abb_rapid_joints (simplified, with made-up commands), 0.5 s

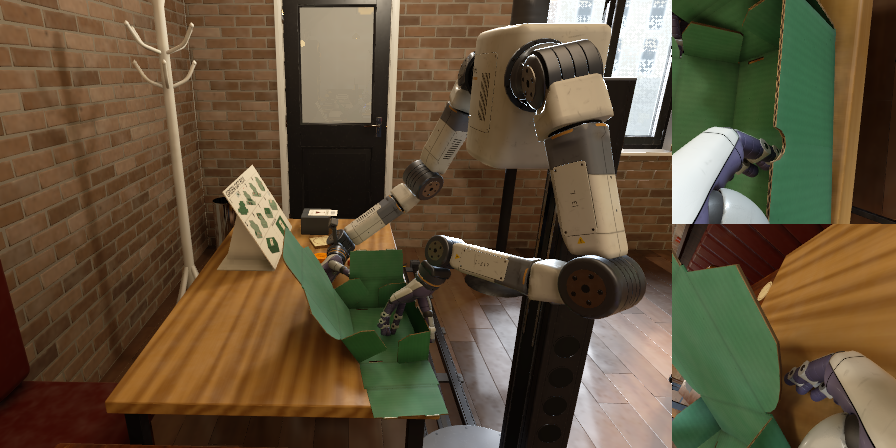R joints 18 19 -34 45 120 -65 -25, 439 -74 863, -45 88 -14, 88 41 -26, 96, tips 15 -9 123, 21 106 124, 4 106 125, -13 106 121, -28 104 102. L joints -12 26 -51 111 -13 -64 12, 263 95 830, 0 35 -94, -73 64 25, 96, tips 16 7 124, 21 -105 125, 4 -106 125, -12 -106 122, -29 -104 102. Torso joints 905. Base. Camera 417 995 1413, 2 -94 -33, -100 -2 0
T_ROB_R: MoveAbsJ [17.9,18.8,-33.6,44.6,119.8,-65.2,-25.1], v10, fine, tool0;
T_ROB_R: g_MoveTo 96.0;
T_ROB_R: Set_thumb [15.4,-9.1,123.2];
T_ROB_R: Set_index [21.2,105.9,124.2];
T_ROB_R: Set_middle [4.2,106.0,125.0];
T_ROB_R: Set_ring [-12.9,106.5,121.3];
T_ROB_R: Set_little [-27.9,104.3,102.2];
T_ROB_L: MoveAbsJ [-12.0,26.0,-51.4,111.3,-13.0,-64.4,12.4], v10, fine, tool0;
T_ROB_L: g_MoveTo 96.0;
T_ROB_L: Set_thumb [15.6,7.4,123.5];
T_ROB_L: Set_index [21.1,-104.6,124.5];
T_ROB_L: Set_middle [4.2,-106.4,125.3];
T_ROB_L: Set_ring [-12.1,-106.4,121.8];
T_ROB_L: Set_little [-28.5,-104.4,102.2];
Set_torso [905.3];
Set_base [0.0,0.0,0.0];

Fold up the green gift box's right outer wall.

T_ROB_R: MoveAbsJ [15.4,19.8,-33.0,48.0,119.6,-65.0,-26.7], v40, fine, tool0;
T_ROB_R: g_MoveTo 85.7;
T_ROB_R: Set_thumb [15.9,-3.6,124.7];
T_ROB_R: Set_index [21.2,99.8,125.2];
T_ROB_R: Set_middle [4.3,98.9,125.0];
T_ROB_R: Set_ring [-12.8,99.1,121.4];
T_ROB_R: Set_little [-28.0,99.4,104.3];
T_ROB_L: MoveAbsJ [-10.6,24.8,-52.0,109.0,-11.3,-66.6,10.8], v20, fine, tool0;
T_ROB_L: Set_thumb [15.0,8.0,123.5];
T_ROB_L: Set_index [30.1,-114.6,120.5];
T_ROB_L: Set_middle [4.2,-106.8,125.3];
T_ROB_L: Set_ring [-12.0,-106.6,121.7];
T_ROB_L: Set_little [-28.4,-104.6,102.4];
Set_torso [904.4];
Set_base [0.0,0.1,0.0];
